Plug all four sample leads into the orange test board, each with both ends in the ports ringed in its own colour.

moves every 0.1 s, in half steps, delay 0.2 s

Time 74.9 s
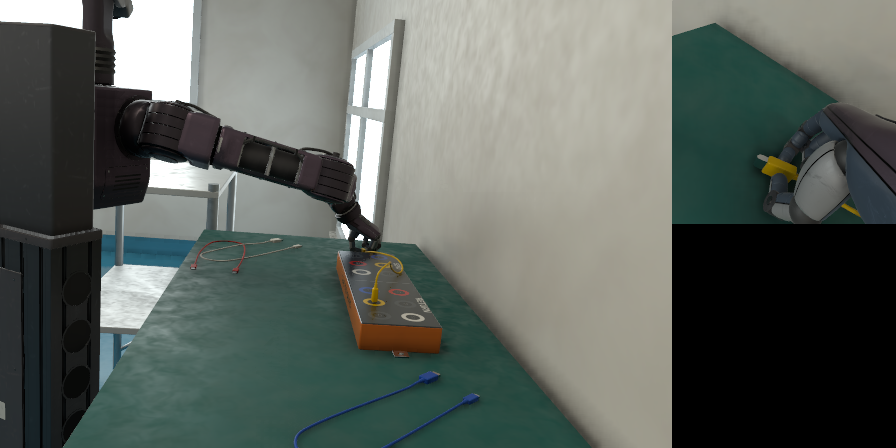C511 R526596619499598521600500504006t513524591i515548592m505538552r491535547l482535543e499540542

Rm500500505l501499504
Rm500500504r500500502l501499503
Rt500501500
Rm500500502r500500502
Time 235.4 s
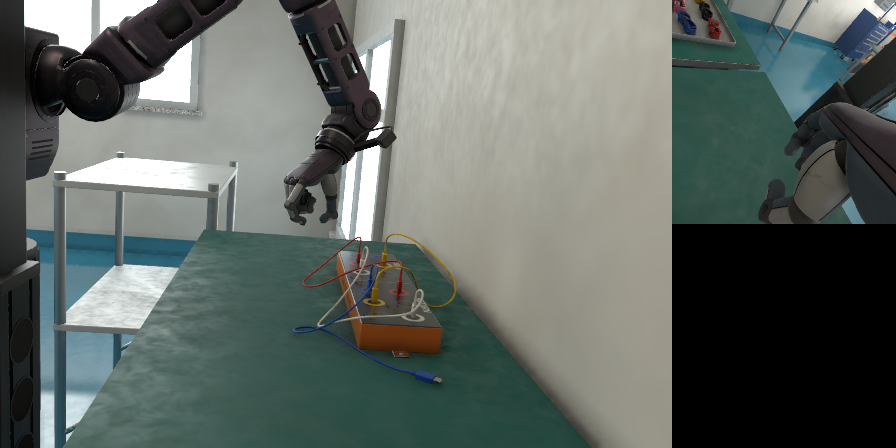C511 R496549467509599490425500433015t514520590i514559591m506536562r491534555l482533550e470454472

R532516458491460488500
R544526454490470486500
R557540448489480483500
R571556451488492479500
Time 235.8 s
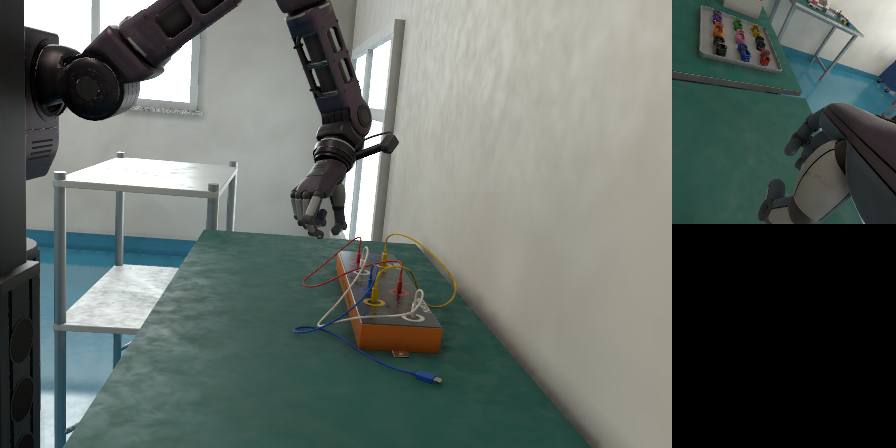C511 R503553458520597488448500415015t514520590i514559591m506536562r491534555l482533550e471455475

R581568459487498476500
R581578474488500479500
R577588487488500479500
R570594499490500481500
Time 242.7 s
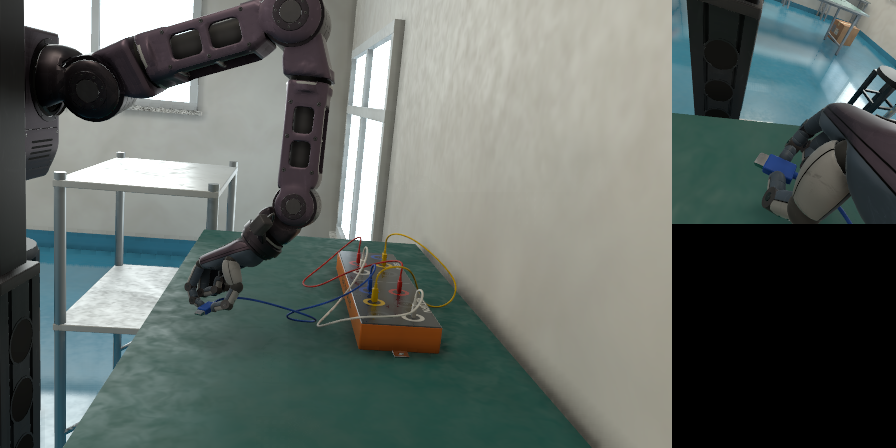C511 R459580456485594469410500543005t515526591i515550593m506538553r491536547l482535543e483475471

Rt500514491i504479486
Rt500511493i504482488
R499498502m500500501
R491498518503500499500
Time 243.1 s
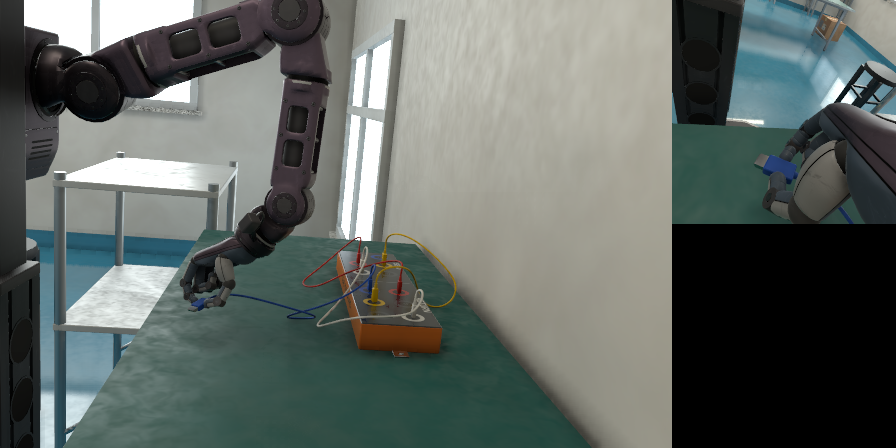C511 R457580458484594470412500547005t515526591i515549593m506538551r491537546l481536542e482475470

R478496545506500496500
R468492573511500493500t500513492r500499501l500499501
R467488592515500493500
R475486601519504490500t500516491i504481486
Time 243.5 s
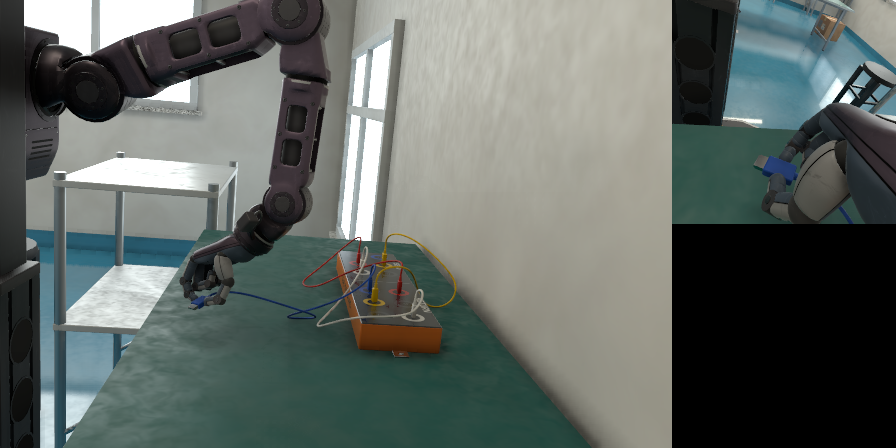C511 R455580462485595472412500547006t515525591i515549593m506538552r491537546l481536542e482474470

R485484603521508488500t501519488i505478483l501500500
R497480603522512487500t502522486i506476480
R506478602524516487500t503524484i506475477
R515476601524518485500t504526481i507473474
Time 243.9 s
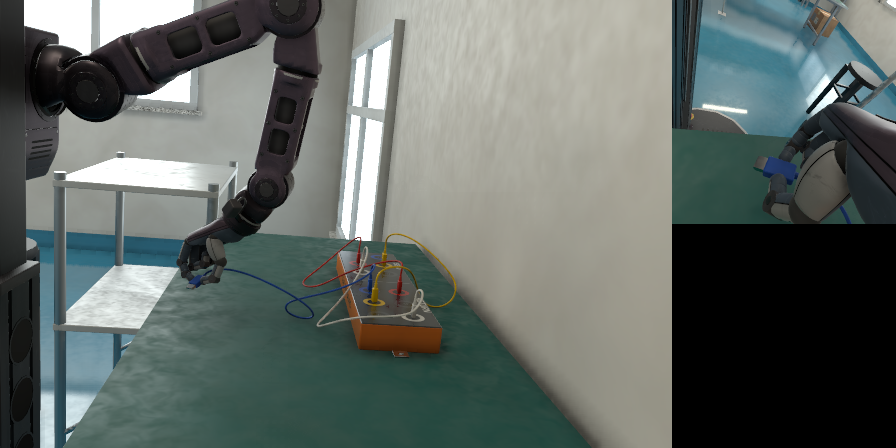C511 R451578481491598483413501549006t514525591i515549593m506538552r491536547l481535543e480470471

R524474600525520483500t504527480i507472472
R532472594526520482500
R539470593526522480500
R545468588524522479500
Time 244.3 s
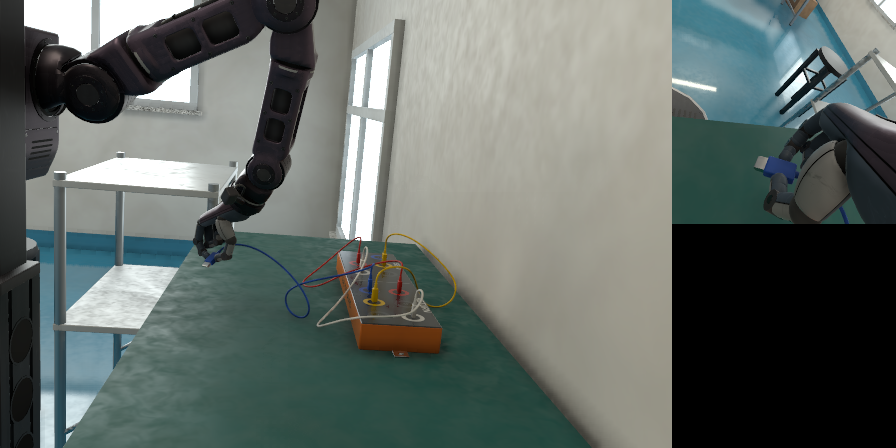C511 R454573501500600499419501559005t514526591i515550593m506538552r491536547l482535542e479468468

R550468586524522479500
R555468585523524476500
R558468582523524476500
R562468577521524476500
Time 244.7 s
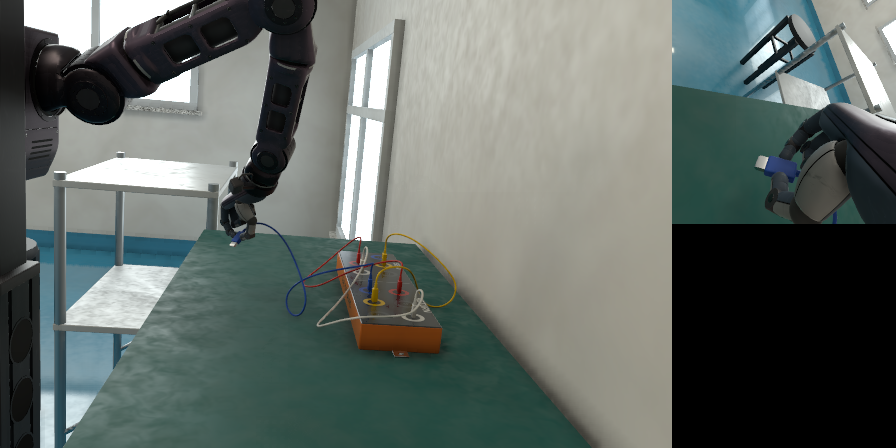C511 R463567519514598514428500570005t513527591i515551593m506538552r491536547l482535542e478468463

R565468574520524473500
R568468571520526473500
R571470570518526473500
R573472569516524472500
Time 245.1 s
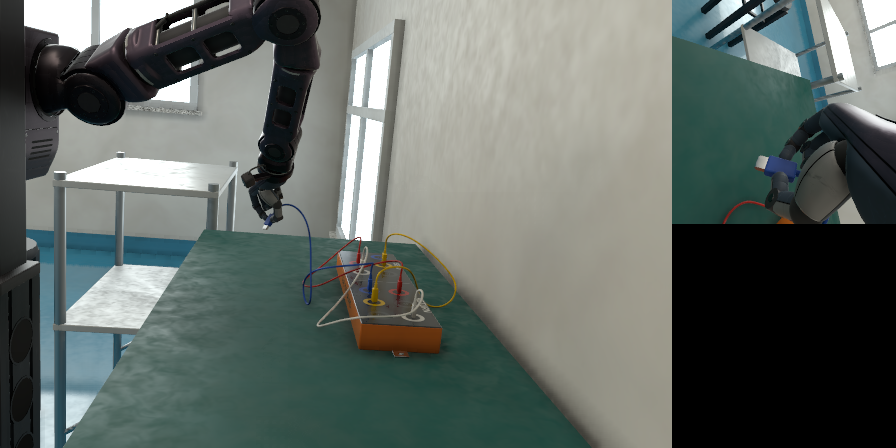C511 R477560537535590524443500582005t513527591i515551593m506538552r491536547l482535542e480473461

R576474567514524471500e516530531
R578478566514526471500t505525481
R579482564513526471500
R582486563511526468500
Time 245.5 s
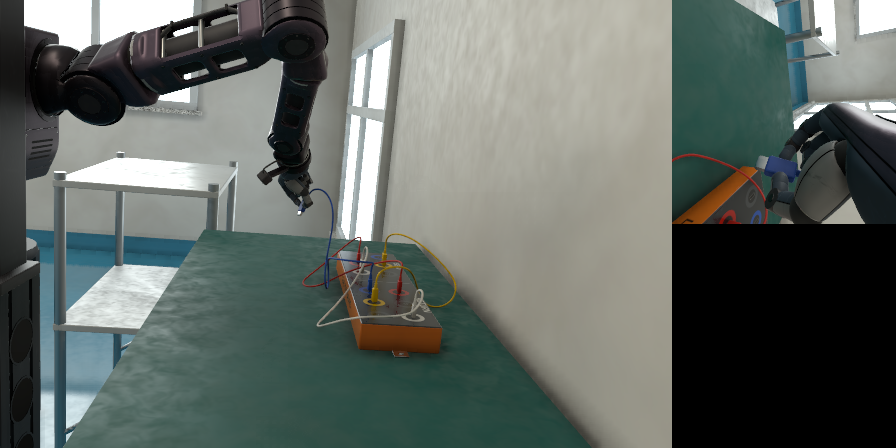C511 R493554550555579526457500590005t513527591i515551593m506538552r491536547l482535542e484479466

R584492562510526467500
R585502560509526469500
R586514558506526470500
R582530555505524474500
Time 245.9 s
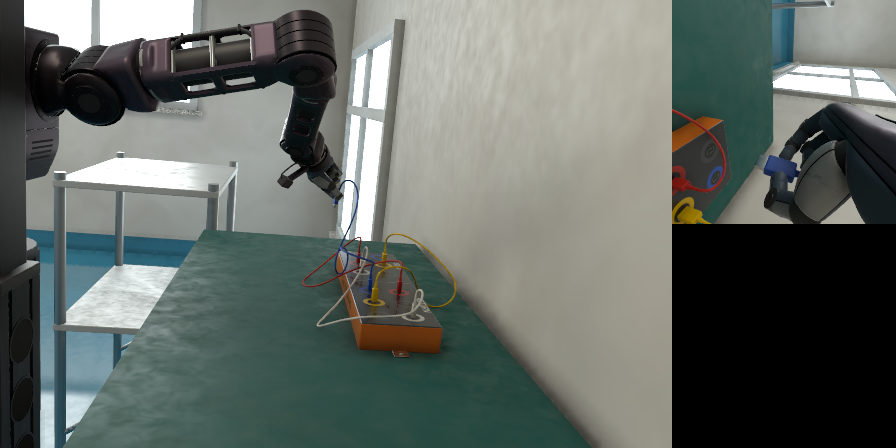C511 R508552561572567521472500596005t514527591i515550593m506538552r491536547l482535542e486487472

R578550549503522480500
R564568540501516485500
R549584530
R532586518499502496500
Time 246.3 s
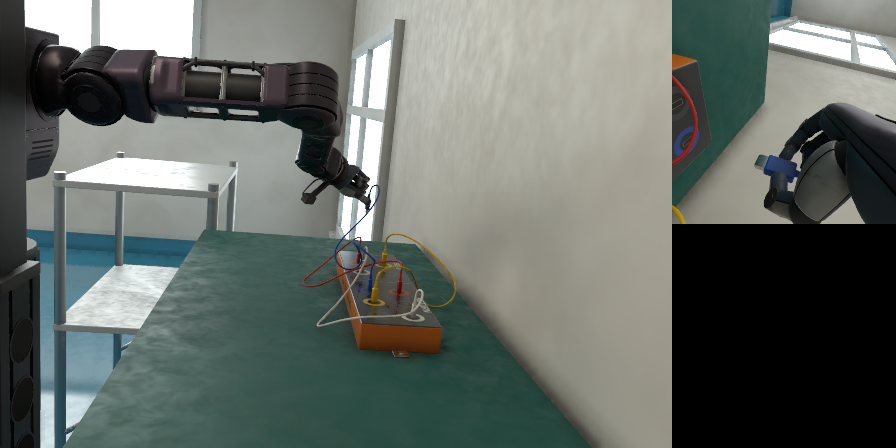C511 R525556571584553510489500599005t514527591i515550593m506538552r491536547l482535542e489504483

R516578508
R506552502
R500524500t504523484i507472474
Rt503519488i506474479r500501499
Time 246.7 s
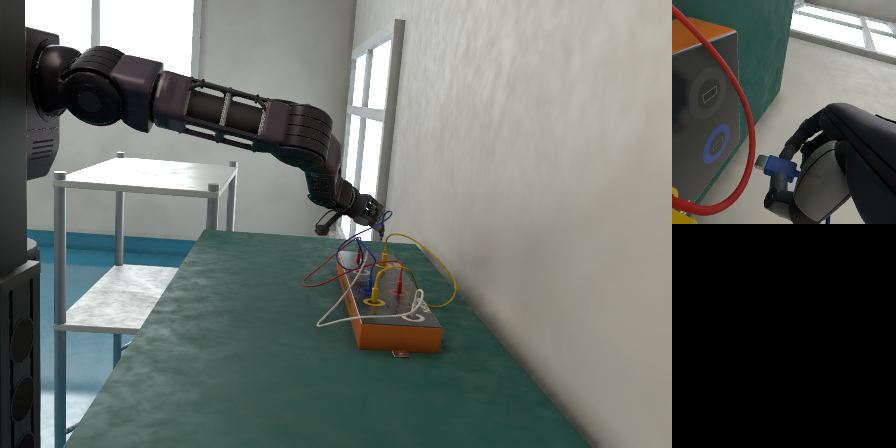C511 R533572576586550506493500600005t514527591i515550593m506538552r491536547l482535542e486518491

Rt502515491i505477483m500500499l500501499
Rt501511494i504481487
Rt501512493
Ri504483488m500500501l500499501
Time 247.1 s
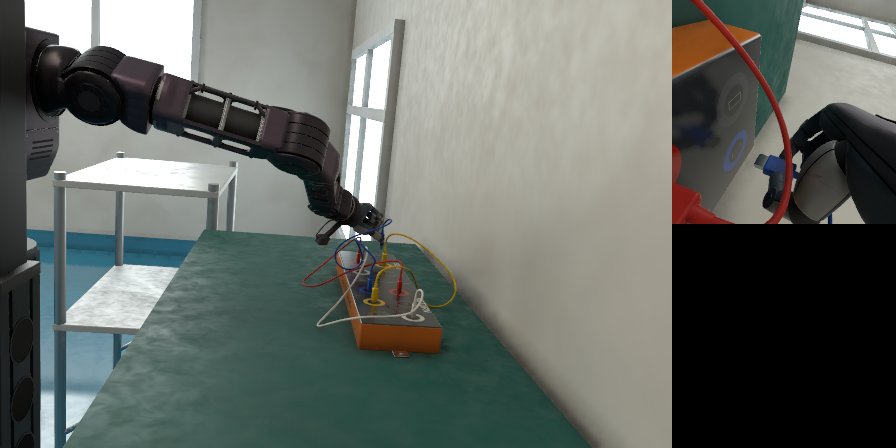C511 R533575576586550507492500600006t515525592i515549593m506538552r491537546l481536542e486520491

R497498497
R497496497
hold
hold
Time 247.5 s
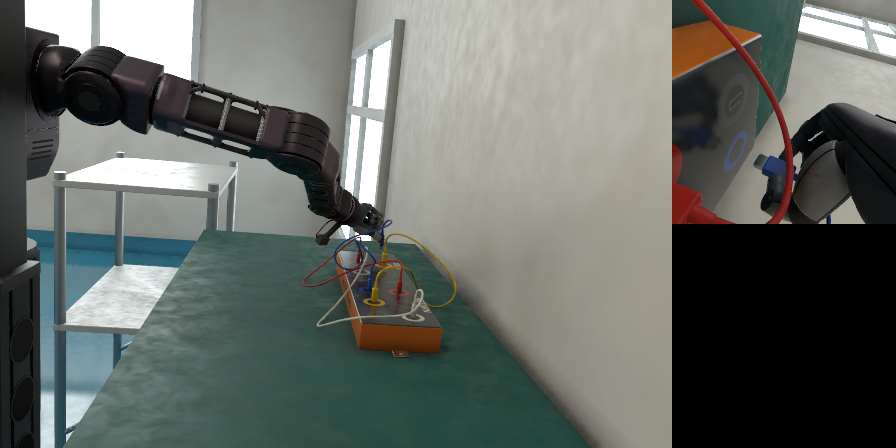C511 R533575576586550507492500600006t515524591i515549593m506538552r491537546l481535542e486520491

hold
R498506499502502501500
R498514499505502504500
R496518501507502505500
R496516501507502505500
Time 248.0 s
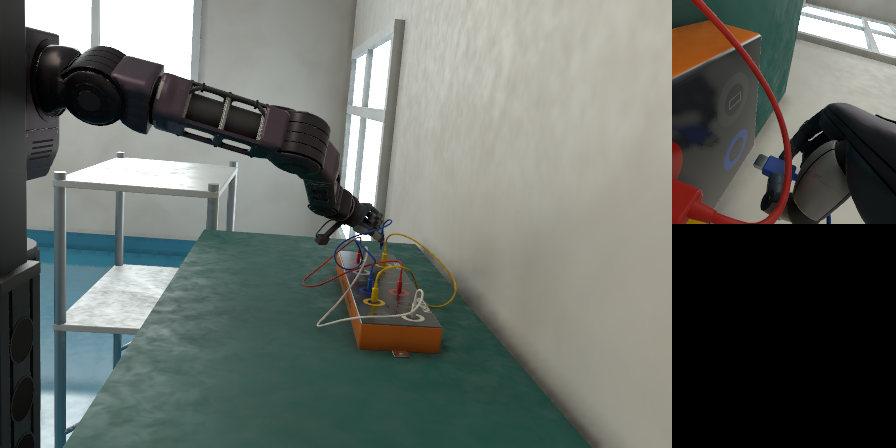C511 R533576575586550506493499600006t515524591i515549593m506538552r491537546l481535542e486521491

R496512499t501515492i504483489r500500501
R498508499
R498506499
R498506499
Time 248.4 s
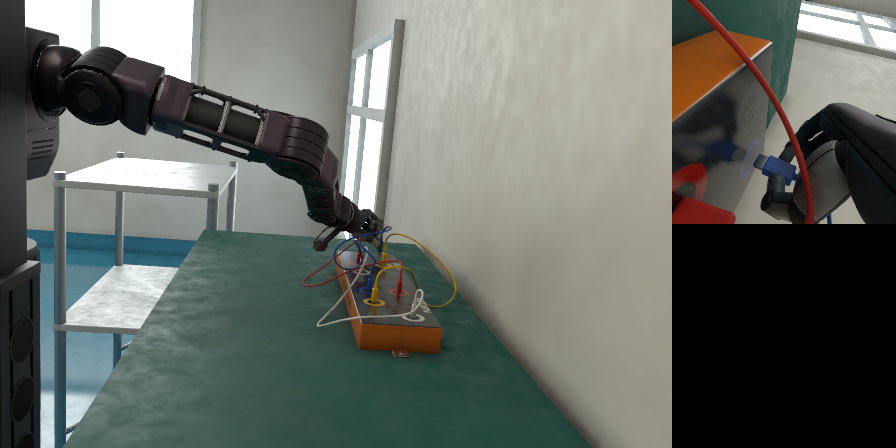C511 R533579575585553507494496600006t515524591i515549593m506538552r491537546l481535543e485522492

R498506499
R497506501
hold
Rt501518489i504480486
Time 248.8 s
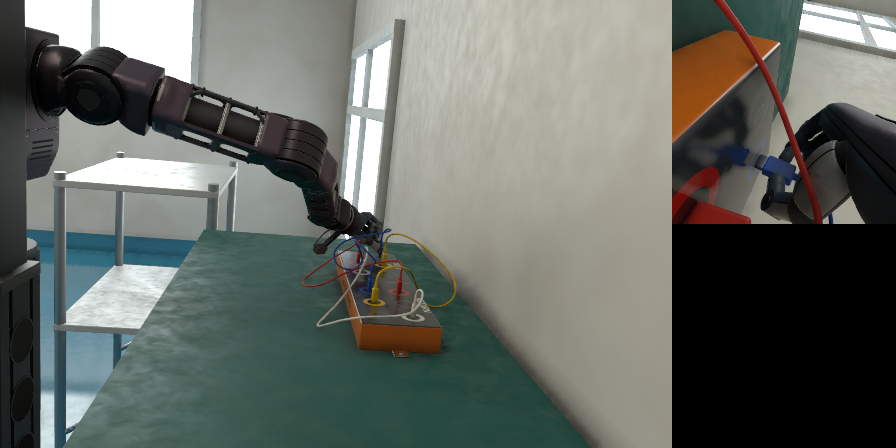C511 R533580575585552507494495600006t515525591i515549593m506538552r491537547l481535543e485523492

Rt502521487i505478483
Rt503524485i506476481
Rt503526483i506474478
Rt504528480i507472475
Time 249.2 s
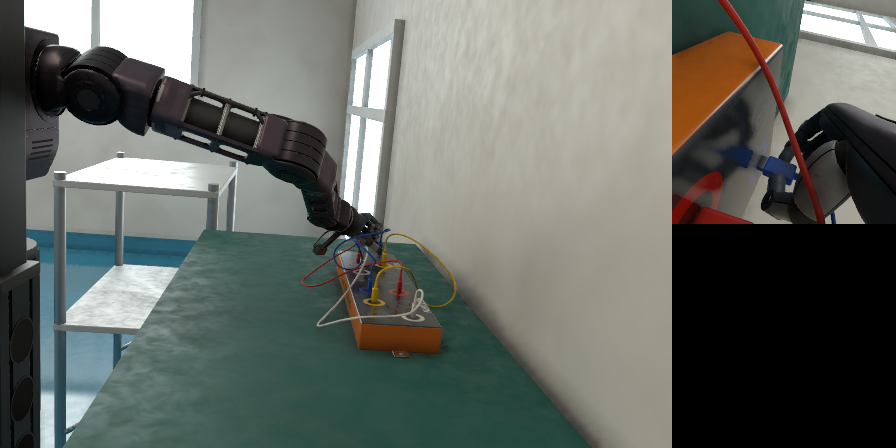C511 R533580576585553507494495600006t515525591i515549593m506538552r491537547l481535543e485524492

Rt504529478i508471473
Rt504529478
Ri508470472
R498500499
